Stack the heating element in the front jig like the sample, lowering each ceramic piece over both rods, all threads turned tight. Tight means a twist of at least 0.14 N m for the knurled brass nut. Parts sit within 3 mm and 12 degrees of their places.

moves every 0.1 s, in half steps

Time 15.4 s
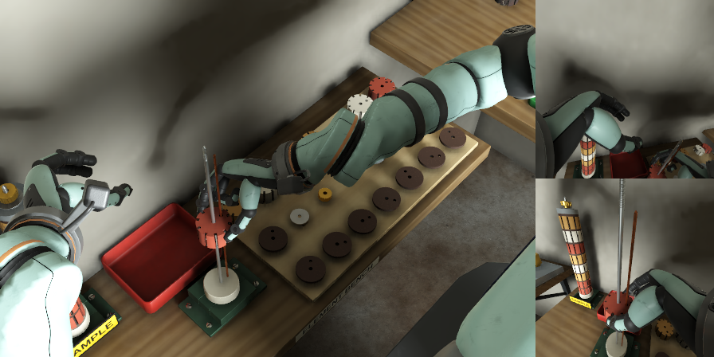C552 R479691380452575454430499571025t513513604i512564605m505538553e580662423 L455641361551557564578500437040t513487604i518435605m504434605e462666264

R504598502e516542472
R502594500e510538469
R504580501e506532472
R504562501e503524478
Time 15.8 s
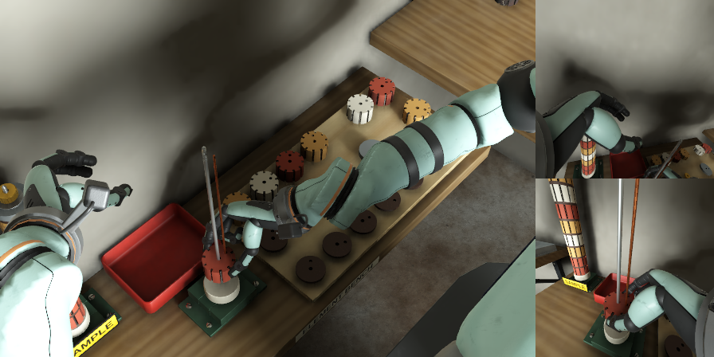C552 R479712380452575454430499571025t513513604i512564605m505538553e583671417 L455641361551557564578500437040t513487604i518435605m504434605e462667264

R504540501
R502520500
hold
hold
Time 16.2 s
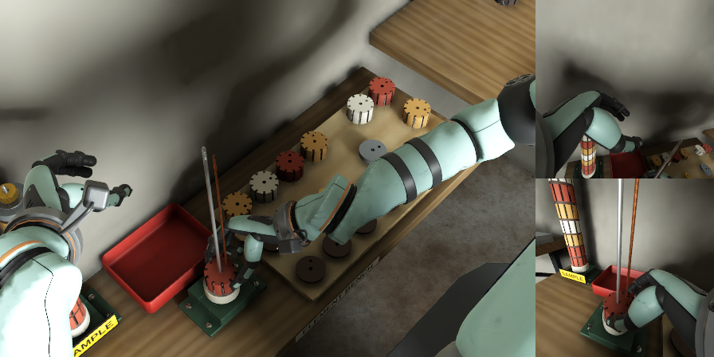C552 R479719380452575454430498571025t513513604i512564605m505538553e583673414 L455641361551557564578500437040t513487604i518435605m504434605e462667264

hold
hold
hold
R502496502
